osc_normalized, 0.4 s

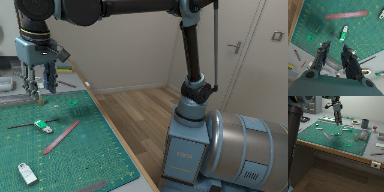R 798 574 143, 19 -11 -98, 26 96 -6, 44. Camera 391 964 371, 17 -90 -41, -96 -24 12

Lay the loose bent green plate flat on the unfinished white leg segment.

done
